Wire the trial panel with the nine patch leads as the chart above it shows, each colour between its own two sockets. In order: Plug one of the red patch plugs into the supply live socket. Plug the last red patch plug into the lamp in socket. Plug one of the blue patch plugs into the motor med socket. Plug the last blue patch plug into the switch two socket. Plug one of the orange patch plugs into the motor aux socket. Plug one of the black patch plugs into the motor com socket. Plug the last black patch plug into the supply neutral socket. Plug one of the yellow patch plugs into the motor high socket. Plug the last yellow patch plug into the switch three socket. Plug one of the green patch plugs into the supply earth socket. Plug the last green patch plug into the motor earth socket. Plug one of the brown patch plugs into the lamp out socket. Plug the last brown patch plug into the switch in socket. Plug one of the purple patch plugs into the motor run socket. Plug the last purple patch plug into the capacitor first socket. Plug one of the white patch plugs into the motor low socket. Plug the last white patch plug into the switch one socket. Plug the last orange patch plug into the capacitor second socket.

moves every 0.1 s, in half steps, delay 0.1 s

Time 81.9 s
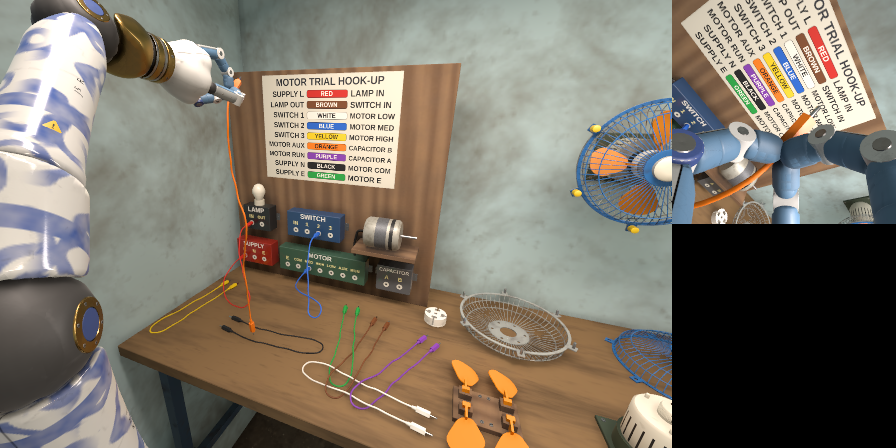C519 R450485409535518592584451477001t500491633i505503630m492506634e446533298

R507534475493500502500t500506496i496498498m507494494
R510546478492502504500
R516564478490502505500
R522580484485500506500e521514458
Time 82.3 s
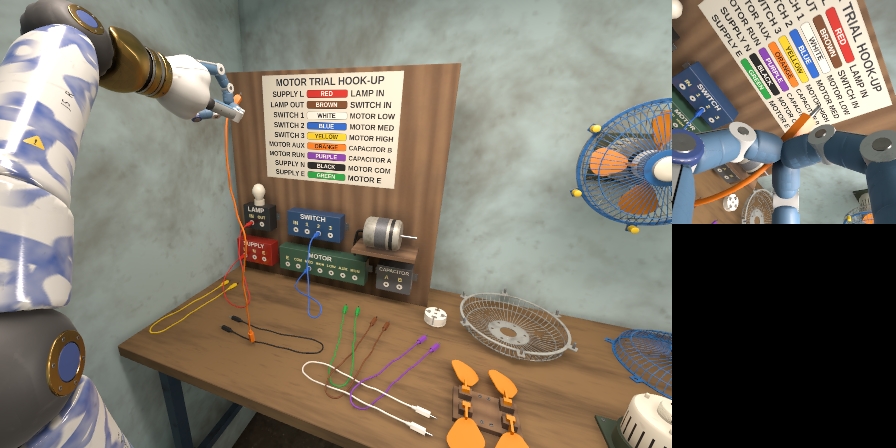C519 R451493404535522591585451479001t500491633i505503631m492506634e448535290

R528594493485500507500i495497497m508494494e524516462
R532600500485502507500t500507495i495497496m509494493e519516469
R533604507485502506500i494497496m509493493e515514474
R536602512484500505500
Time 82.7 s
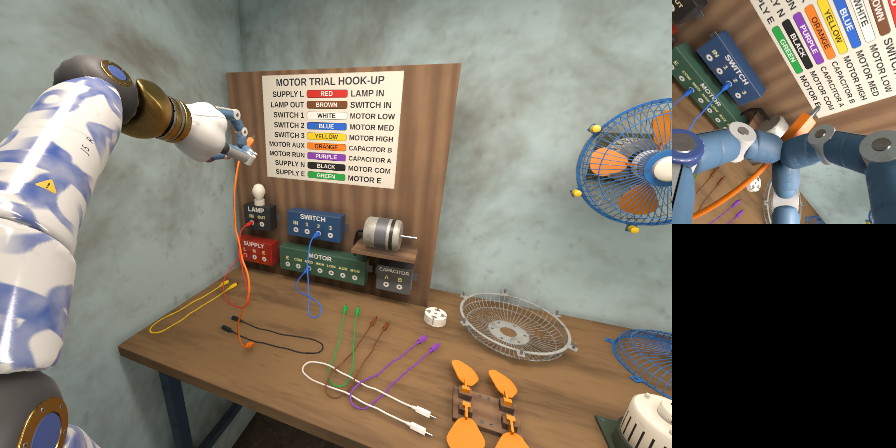C519 R456510402535531588586453483001t500491633i505503631m492506634e452538281

R535602516485500507500
R533602520485502506500
R535602522485502506500
R538602526487500506500
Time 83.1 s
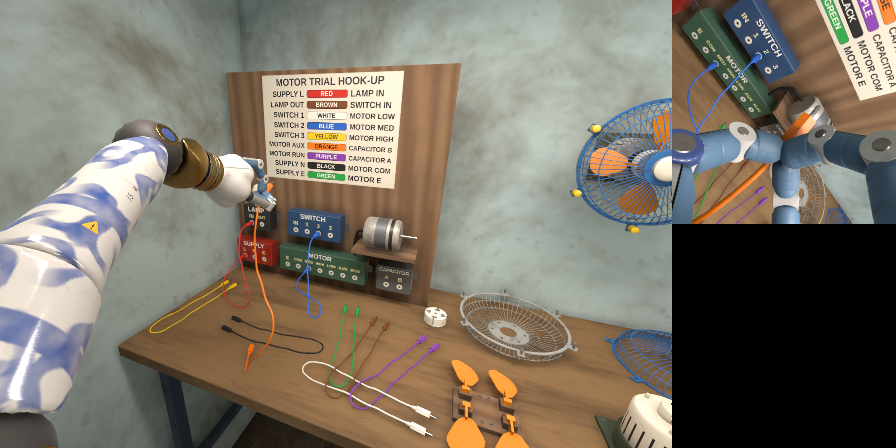C519 R463532405534541584588455487001t500491633i505503631m492506634e453540278

R537598527487500506500
R536598529488500504500
R535598533488502504500
R537596534488502504500
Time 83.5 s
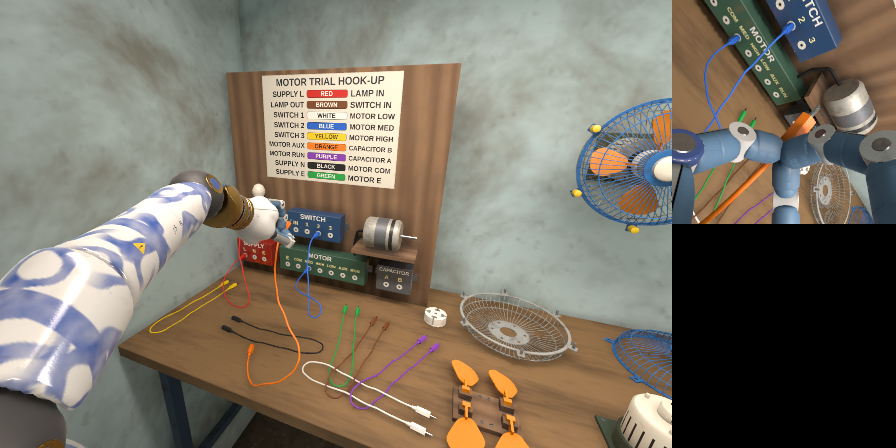C519 R472557411533551579590457491001t500491633i505503631m492506634e453539280

R536594538488500504500
R537594540490500505500
R538594543490500505500e499482570
R537592546490500505500e498482580
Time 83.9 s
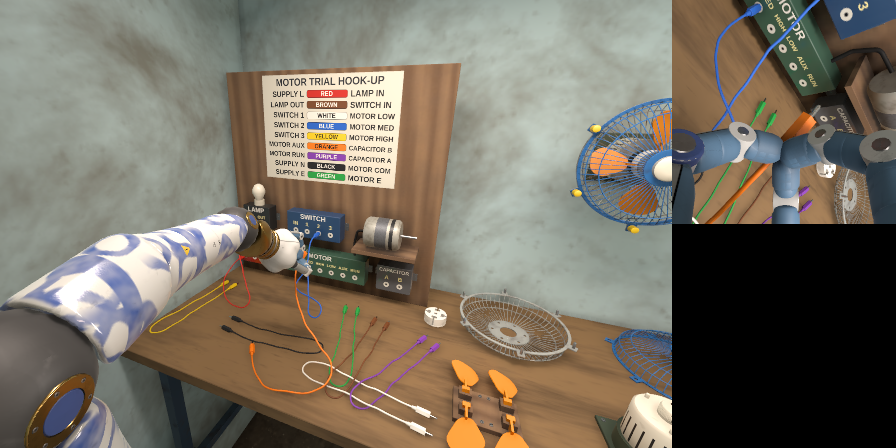C519 R479576418532558575591459493001t500491633i505503631m492506634e451535291

R538588551490500505500e492484592
R535582552490502503500
R531570551493500502500
R527558550495500502500
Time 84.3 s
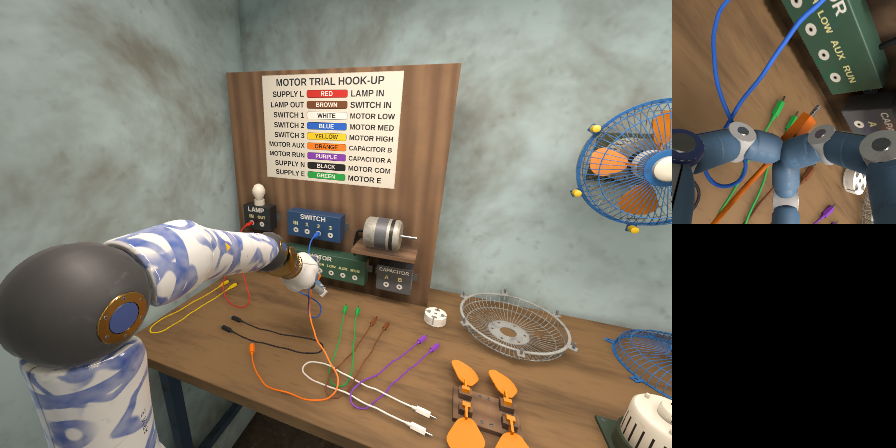C519 R488598429530566569593462496001t500491633i505503631m492506634e449531311

R530546555496500501500
R534544567496500501500e475520610
R533538570497500501500e501524597
R529528569497500501500
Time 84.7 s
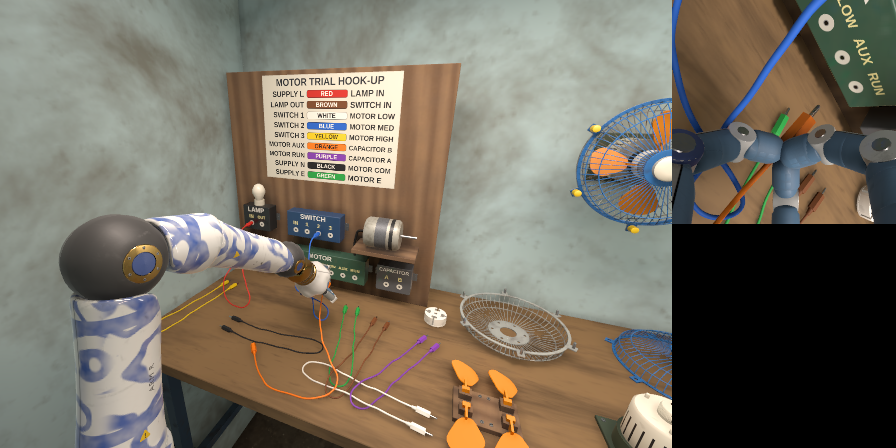C519 R495609441529569566593463497001t500491633i505503631m492506634e442534333

R520512560
R517504550
R511498535
Ri495497497m508494493
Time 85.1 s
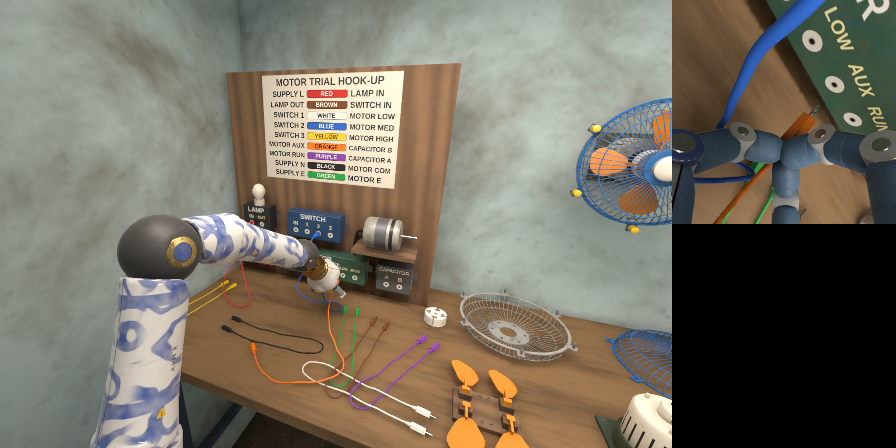C519 R500614454529570565593464498001t500491633i505503631m492506634e444539348

Rt500506496i497498498m507495494
hold
hold
R500500500499500502500
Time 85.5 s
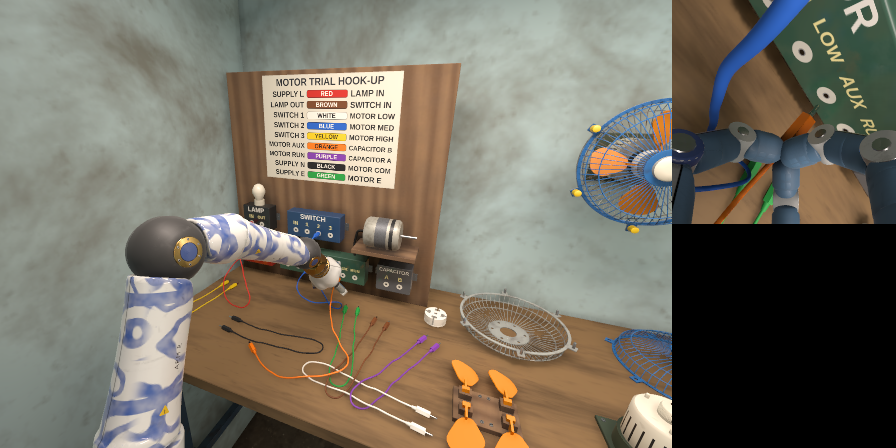C519 R501614456529570565593464498001t500491633i505503631m492506634e444539349

R501498503497502503500
R502498505492502504500
R502498507490504505500
R504498508490504505500
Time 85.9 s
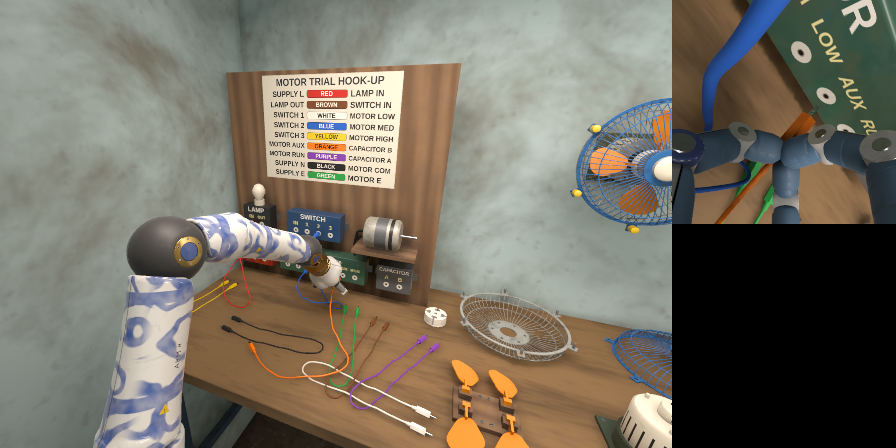C519 R501614456528572564594465498001t500491633i505503631m492506634e444540351

R504498508490504503500
R504498508490504503500
R502498507
R504498508
